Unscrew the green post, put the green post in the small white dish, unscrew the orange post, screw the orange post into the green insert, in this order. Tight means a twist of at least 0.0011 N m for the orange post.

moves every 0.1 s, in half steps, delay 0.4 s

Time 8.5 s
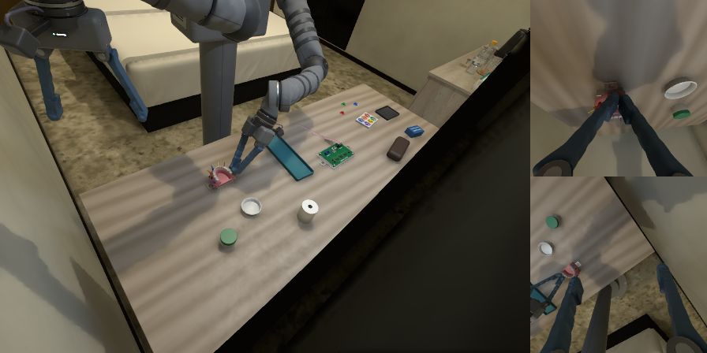C548 R437583348500600500402500480124e493547402 L500647381461584462546482413001e565603479

hold
hold
L500496500
L501494503497508496500
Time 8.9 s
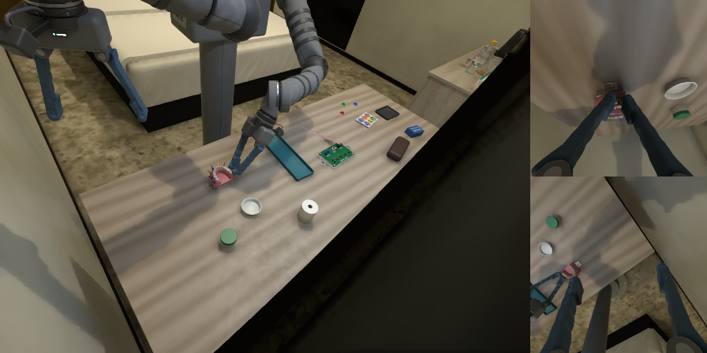C548 R437583348500600500402500480124e493547402 L500648381461584462546482413012e565603479

L502494501482540482500
L502498501466576465500
L501498498452604454500
L500500500445616448500
L500500500444618447500
L502500501444618446500
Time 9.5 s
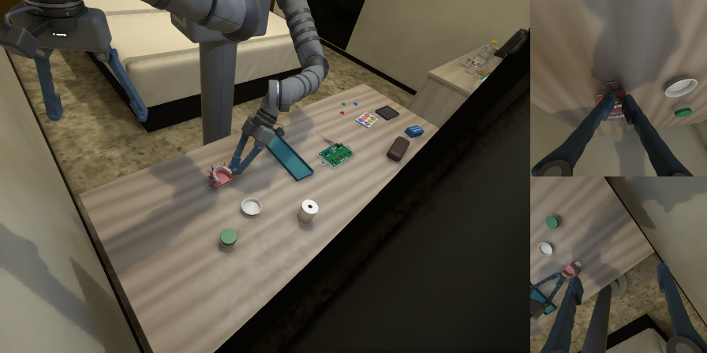C548 R437583348500600500402500480124e493547402 L500647381461584462534475409012e567600478

L500500500444618446500
L500498500444620446500
L500500500444620446500
L502500501446620446500
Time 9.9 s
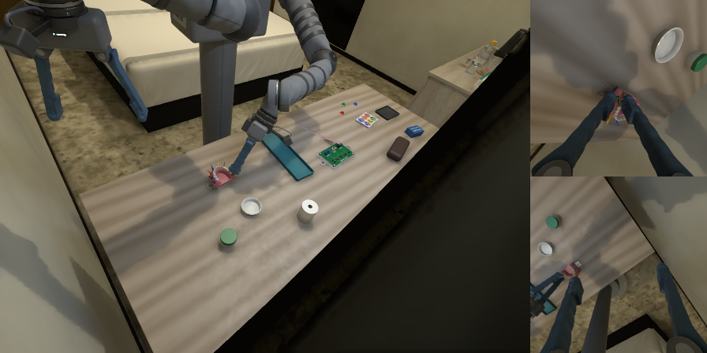C548 R437583348500600500402500480124e493547402 L500647381461584462472449418012e571594476

L502500501446618446500
L500500500446618446500
L500500500444620447500
L500500500444620447500
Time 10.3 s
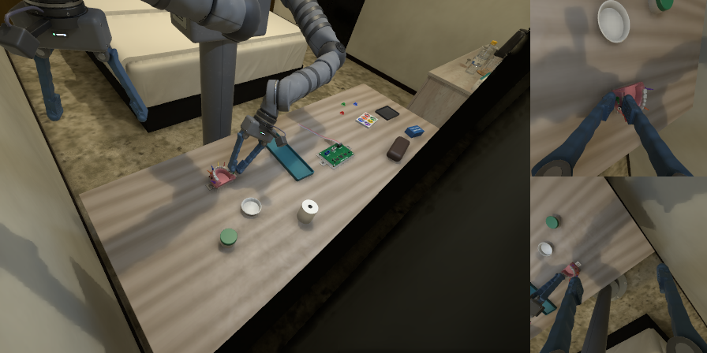C548 R437583348500600500402500480124e493547402 L500647381461584462416450478012e574586473

L500500500444620446500
L500498500444618446500
L500498500444620446500
L500500500444620446496
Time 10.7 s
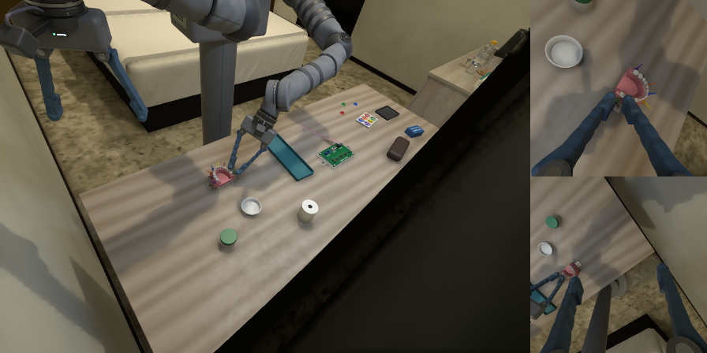C548 R437583348500600500402500480124e493547402 L500647381461584462416484551012e576578470

L500500500444620446500
L500500500444618446500
L502500501444618446500
L500500500446618446500
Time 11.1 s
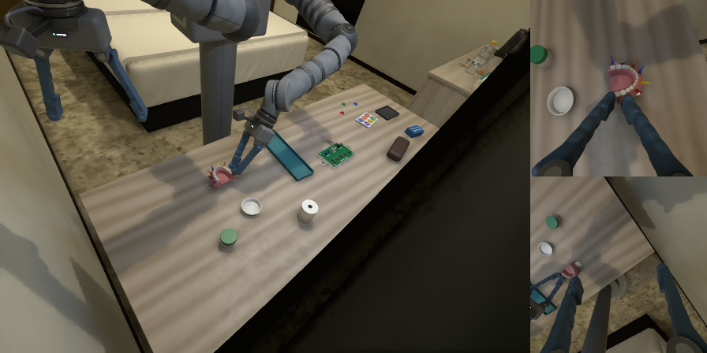C548 R437583348500600500402500480124e493547402 L500647381461584462480533592012e577569467

L500500500444620446500
L500500500444620446500
L502500501444620446500
L500500500448612447500
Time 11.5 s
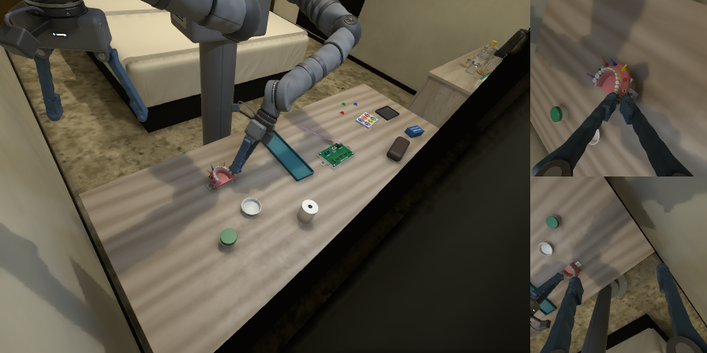C548 R437583348500600500402500480124e493547402 L500647381461584462545554571006e576564466

L499502497462580463500
L498504499
L498504499493516492500
L498502499
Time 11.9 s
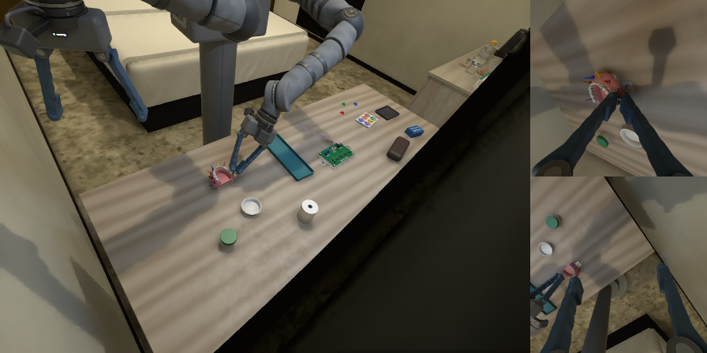C548 R437583348500600500402500480124e493547402 L500647381460584462590544504006e575559464

hold
hold
hold
L500500500502500501494
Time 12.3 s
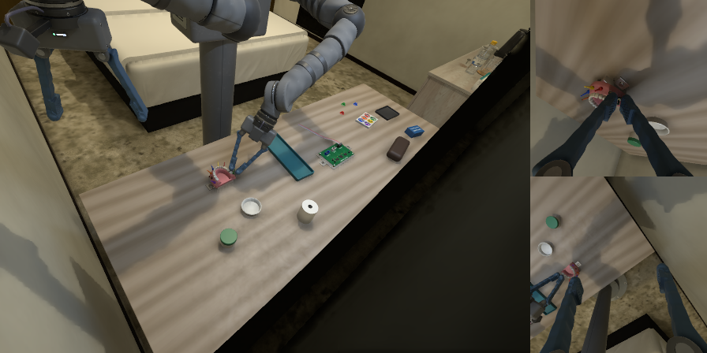C548 R437583348500600500402500480124e493547402 L500647381461584462590527465006e574557463

hold
hold
hold
hold
hold
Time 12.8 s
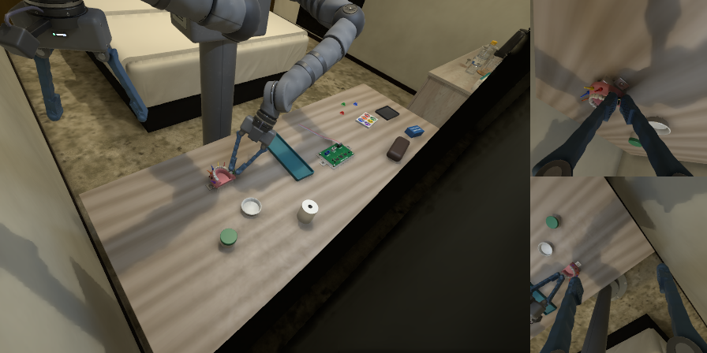C548 R437583348500600500402500480124e493547402 L500647381461584462590526465006e574557463

hold
hold
hold
hold
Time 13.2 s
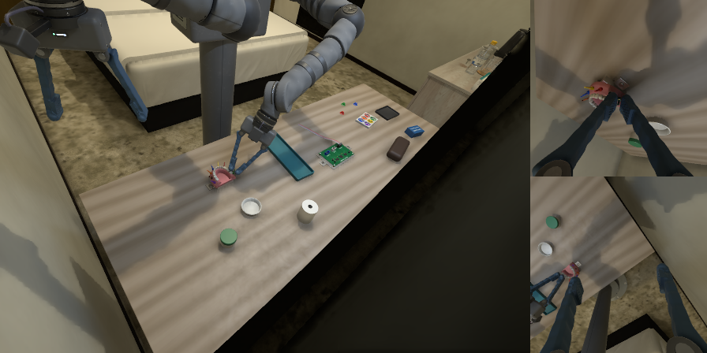C548 R437583348500600500402500480124e493547402 L500648381461584463590527465002e574557463

L500500500516462517500
L500500500534424535500
L500500500548398546500
L500500500553390551500
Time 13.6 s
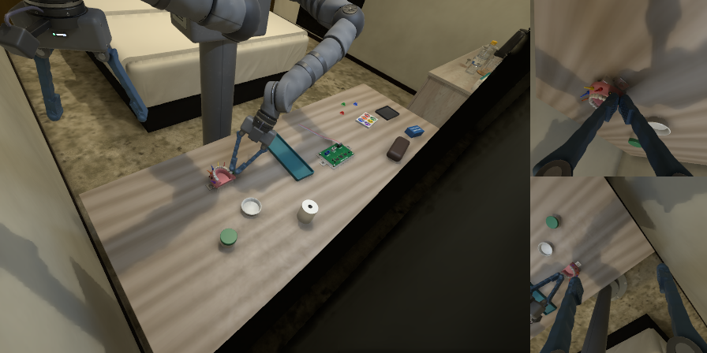C548 R437583348500600500402500480124e493547402 L500648381461584463590527465001e574557463

L499500502553388551500
L499500502552386553500
L500500500552386553500
L500500500552386553500
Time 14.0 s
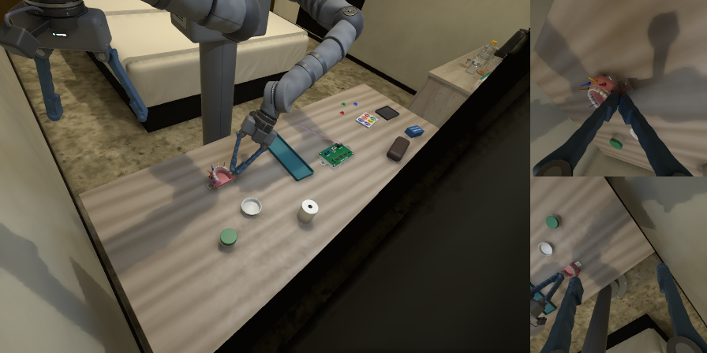C548 R437583348500600500402500480124e493547402 L500648381461584462588546510001e575560464

L500500500555386552500
L500500500555386552500
L500500500555386552500e504542515
L500500500552386553500
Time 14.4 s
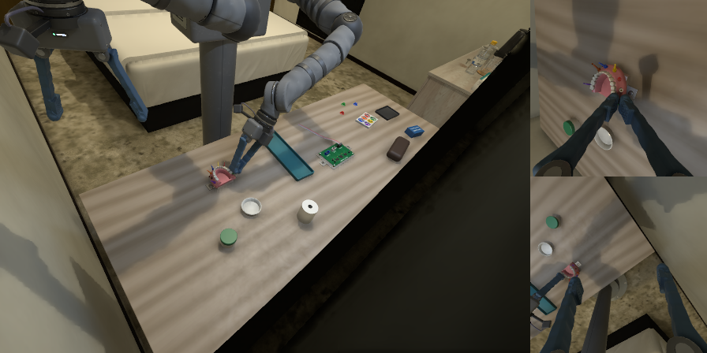C548 R437583348500600500402500480124e493547402 L500648381461584462551554567001e575563465

L500500500552386553500
L500500500553386551500
L500500500553386551500
L500500500553386551500
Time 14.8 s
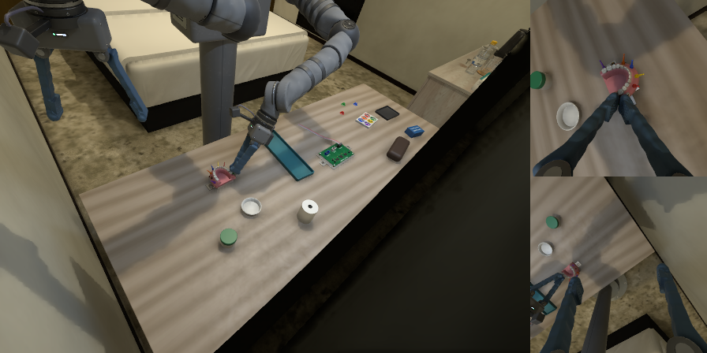C548 R437583348500600500402500480124e493547402 L500647381461584463480532593001e576569467

L500500500552386553500
L500500500554386554500
L499500502554386554500
L499500502555386552500
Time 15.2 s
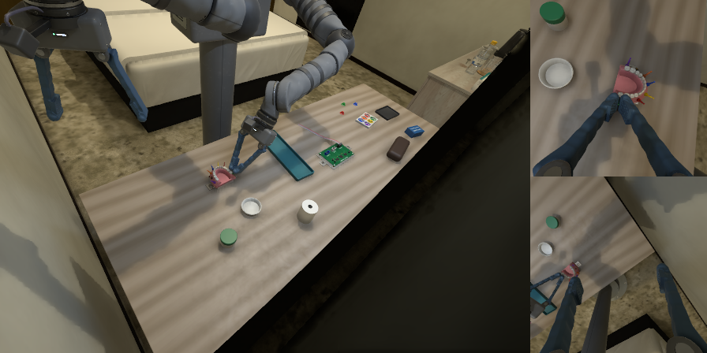C548 R437583348500600500402500480124e493547402 L500647381461584462422491562001e576576470

L499500502553386551500
L499500502553386551500
L500500500553386551500
L500500500554386554500
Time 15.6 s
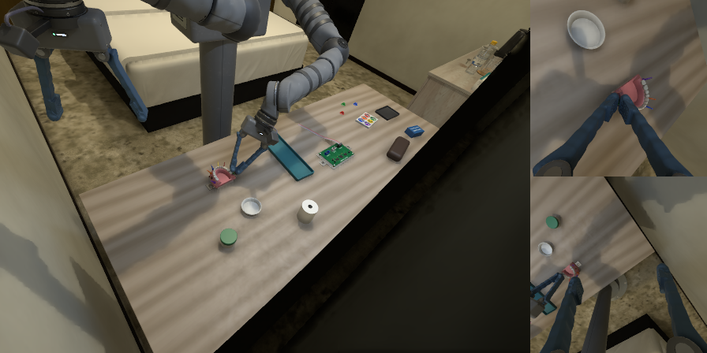C548 R437583348500600500402500480124e493547402 L500647381460584462414452484002e574586473

L500500500554386554500
L500500500552386553500
L500500500553388551500
L500500500553388551500
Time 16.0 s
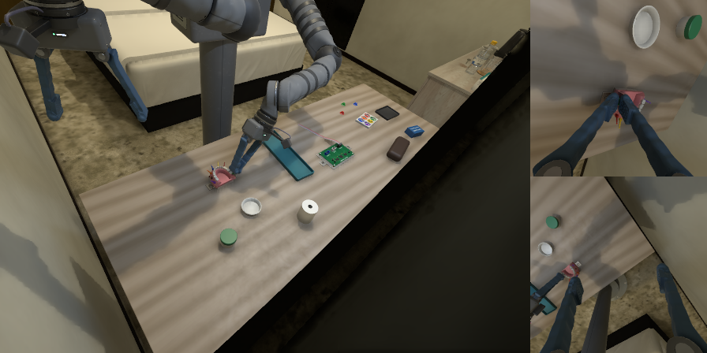C548 R437583348500600500402500480124e493547402 L500647381461584462454446429002e572592475

L500500500555386552500
L500500500551392550500
L500500500536424536500
L500500500518460518500
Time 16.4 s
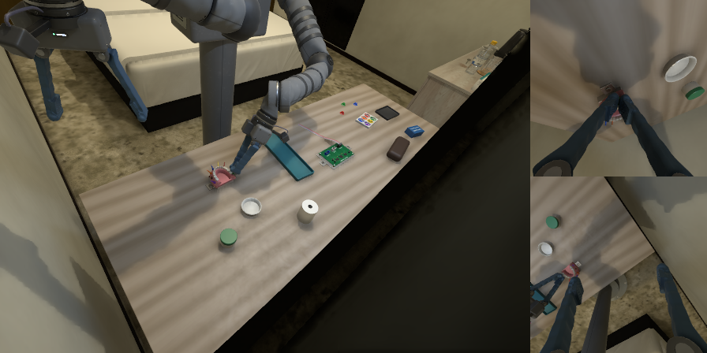C548 R437583348500600500402500480124e493547402 L500647381461584462525470408002e567600478

L500500500506486505500
hold
hold
hold
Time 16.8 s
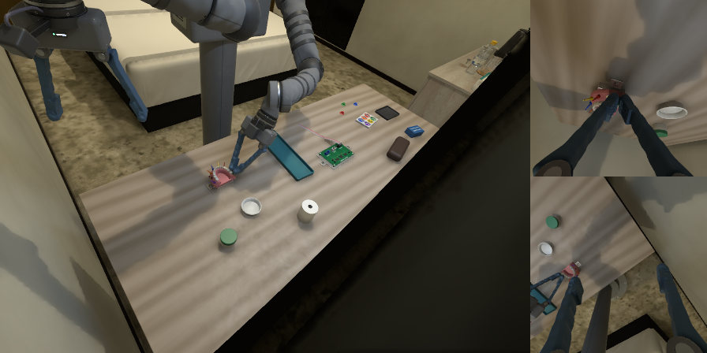C548 R437583348500600500402500480124e493547402 L500647381460584462579510440002e560607480

L501498503
L501496503500500500510
L501494503500500500506
hold
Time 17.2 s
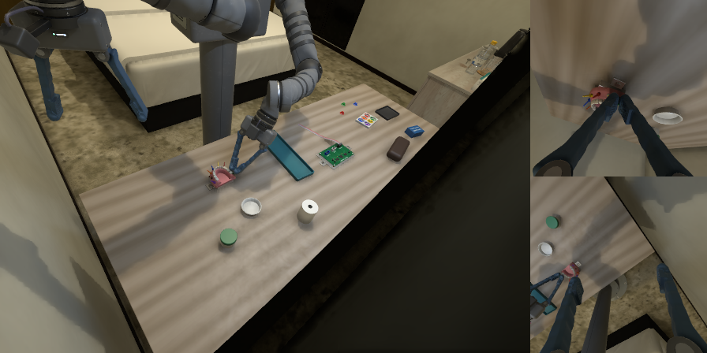C548 R437583348500600500402500480124e493547402 L500647381461584462581512443002e560607480

hold
hold
hold
L500502500496506498500
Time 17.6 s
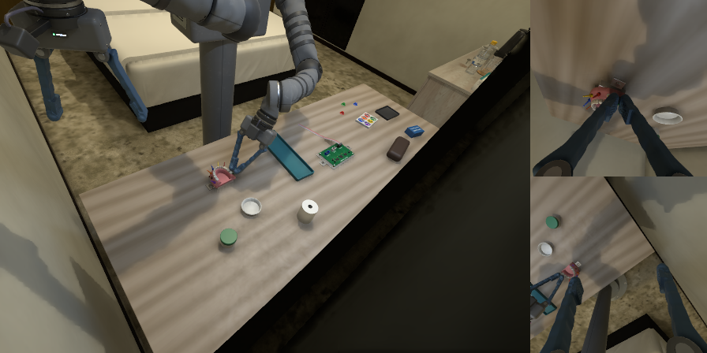C548 R437583348500600500402500480124e493547402 L500647381461584462581512443002e560607480

L500500500482538482500
L500500500466574465500
L501498498453600454500
L500500500449612450500
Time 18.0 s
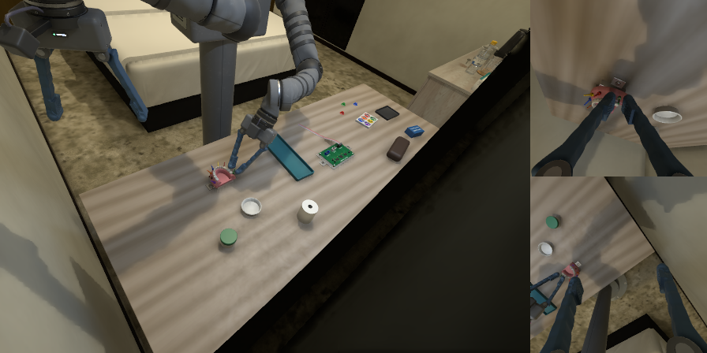C548 R437583348500600500402500480124e493547402 L500647381461584462581512443012e561607480

L502500501448614447500
L502500501446616446500
L500500500448616447500
L500500500448616447500
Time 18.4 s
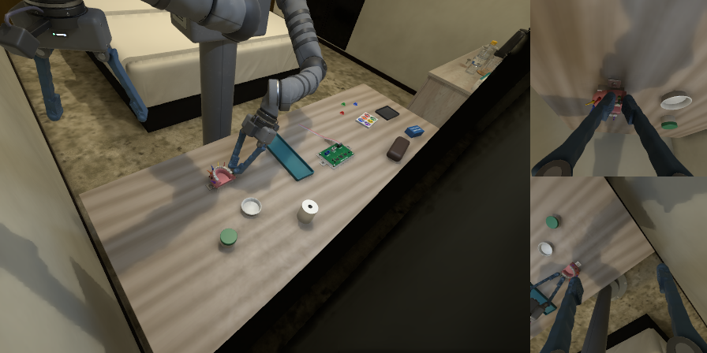C548 R437583348500600500402500480124e493547402 L500647381461584462558490419012e564603479

L503500499448616447500
L502500501448616447500
L500500500448616447500
L500500500449616446500
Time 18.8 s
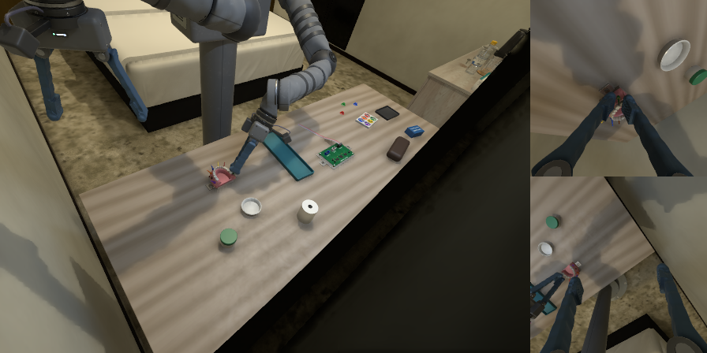C548 R437583348500600500402500480124e493547402 L500647381462584462488454412012e570595476

L500500500449618446500
L500500500451618446500
L500500500450618448500
L500500500450618448500
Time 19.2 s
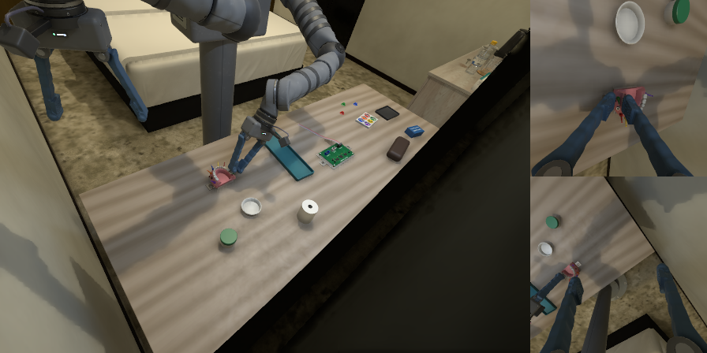C548 R437583348500600500402500480124e493547402 L500647381462584462425448459012e574586473

L500500500450618448500
L500498500450616448500
L502500501450616448500
L502500501451618446500
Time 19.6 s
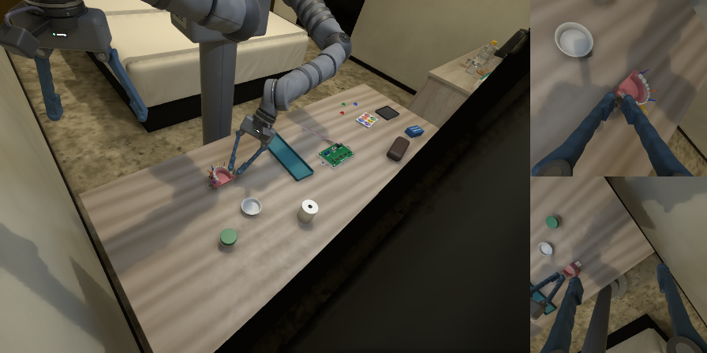C548 R437583348500600500402500480124e493547402 L500647381463585462409475532012e575578470

L499500502451618446500
L500500500451618446496
L500500500452618449500
L500500500453618447500
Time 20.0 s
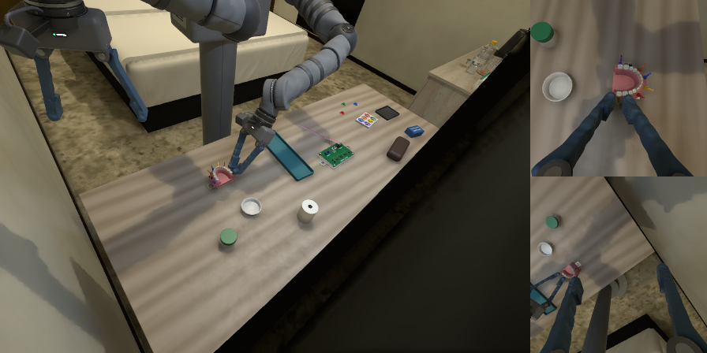C548 R437583348500600500402500480124e493547402 L500647381463585462458521588012e576568467

L500500500453618447500
L500500500451618446500
L500500500452618449500
L500500500453618447500
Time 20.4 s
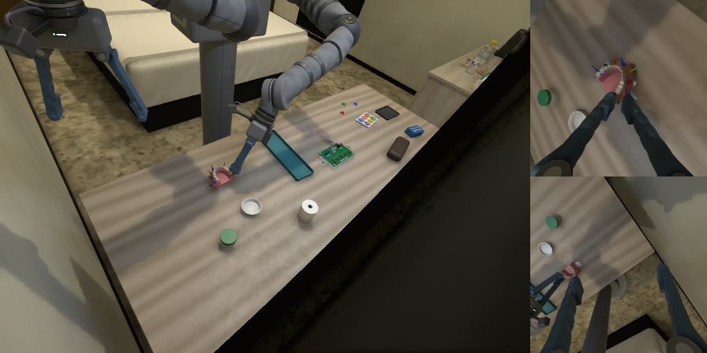C548 R437583348500600500402500480124e493547402 L500647381464585463523547585007e575563465

L500500500453620447500
L500500500453614450500
L500502500469580464500
L499504497483542480500
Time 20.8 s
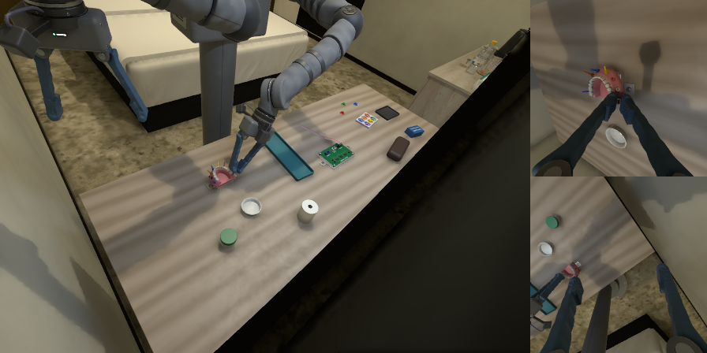C548 R437583348500600500402500480124e493547402 L500647381464586463586546523006e573556463

hold
L500504500498504499494
hold
hold
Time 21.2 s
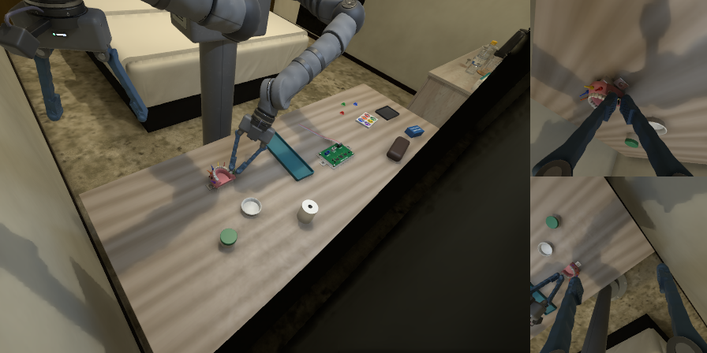C548 R437583348500600500402500480124e493547402 L500647381465586463591522465006e572554462

hold
L500500500
hold
hold
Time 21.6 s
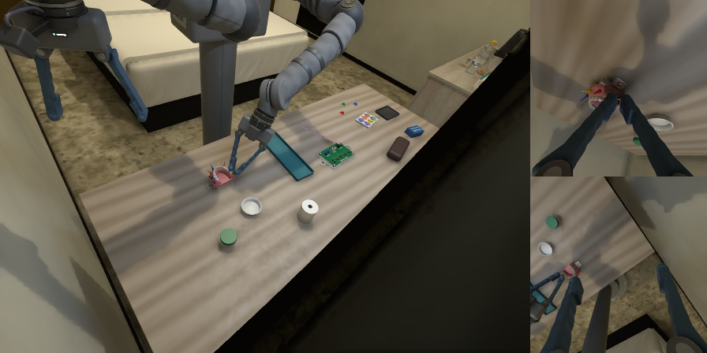C548 R437583348500600500402500480124e493547402 L500647381465586463589518458006e571554461

hold
L500500500516462517500
L500500500531424531500
L500500500543394544500
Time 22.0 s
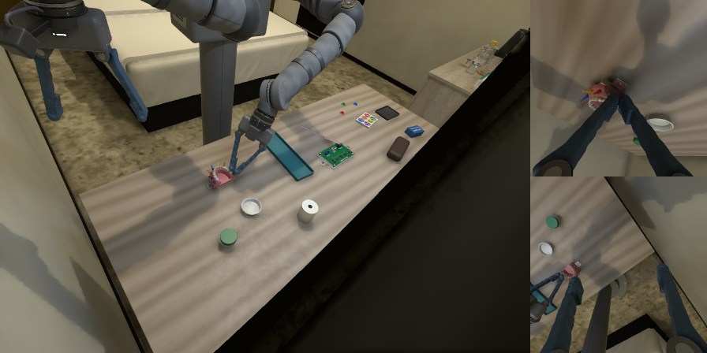C548 R437583348500600500402500480124e493547402 L500648381465586463589518458001e571554461

L500500500547386550500
L500500500547384550500
L500500500547384550500
L500500500547382550500
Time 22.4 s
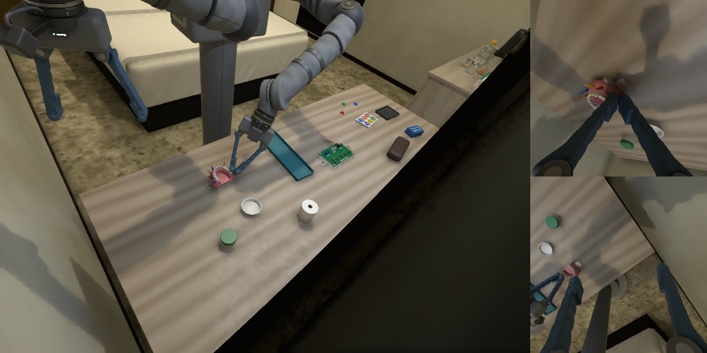C548 R437583348500600500402500480124e493547402 L500648381465586463594531485001e572555462

L500500500547382550500
L500500500546382552500
L500500500547384553500
L500500500546384552500
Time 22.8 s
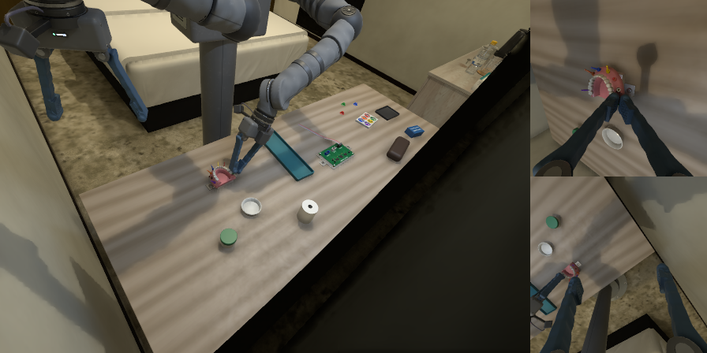C548 R437583348500600500402500480124e493547402 L500647381465586464567550555001e573558463

L500500500547384550500
L500500500547382550500
L500500500548382551500
L500500500548382551500
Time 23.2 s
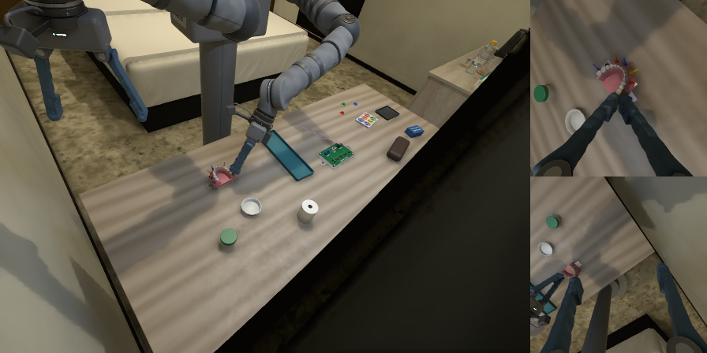C548 R437583348500600500402500480124e493547402 L500647381465586463499539592001e574564464

L500500500547382550500
L500500500547382550500
L500500500547384550500
L500500500547384550500
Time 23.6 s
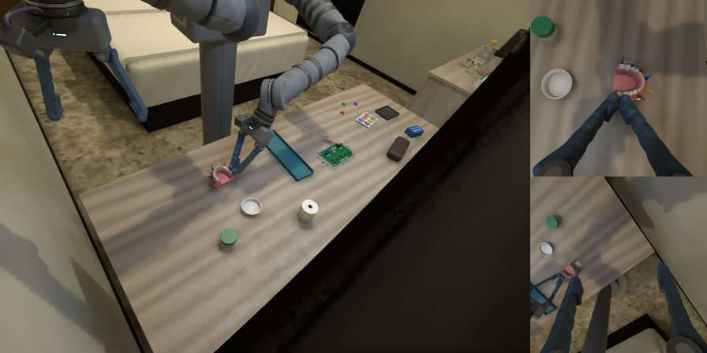C548 R437583348500600500402500480124e493547402 L500647381465586463432504573002e575570467

L500500500547384550500
L500500500547382550500
L499500502548382551500
L499500502548382551500
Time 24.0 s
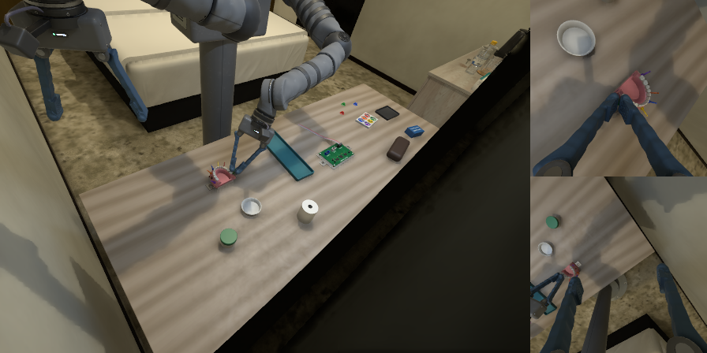C548 R437583348500600500402500480124e493547402 L500647381465586463407463501002e574579469

L499500502547384550500
L500500500547384550500
L500500500547384550500
L500500500547382550500
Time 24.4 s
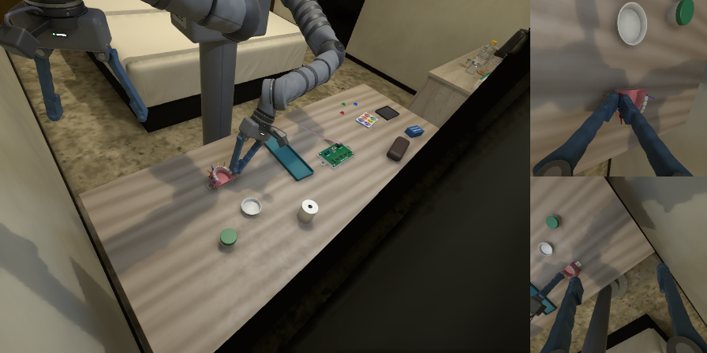C548 R437583348500600500402500480124e493547402 L500647381465586463437450441002e572585471

L500500500547382550500e476538513
L500500500547382550500e479534512
L500500500545390549500
L500500500531422536500
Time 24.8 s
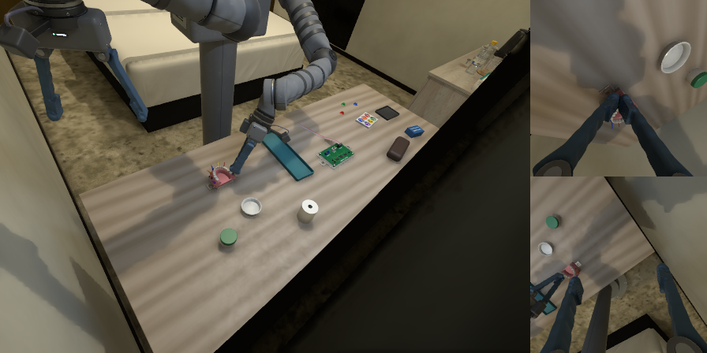C548 R437583348500600500402500480124e493547402 L500647381465586463506463407002e569594474

L500500500517458520500
hold
hold
hold
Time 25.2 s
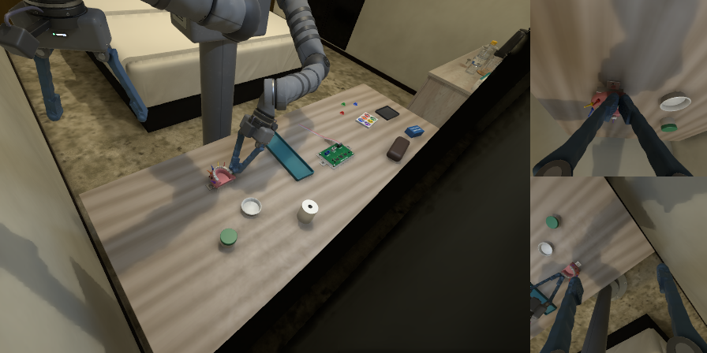C548 R437583348500600500402500480124e493547402 L500647381465586463573501432002e564601477

hold
L502496501
L501494503500500500510
L501494503500500500506
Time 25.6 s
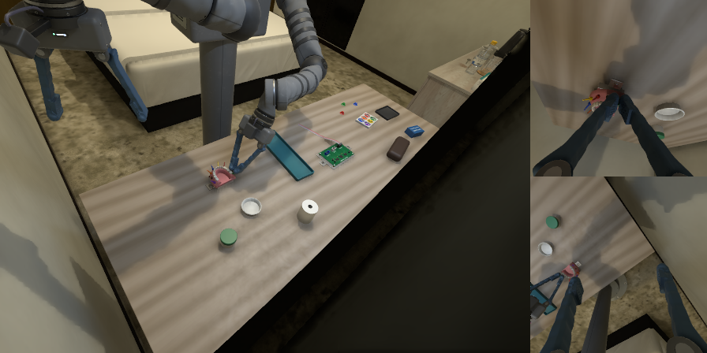C548 R437583348500600500402500480124e493547402 L500647381465586463578505437002e563602477

hold
hold
hold
hold
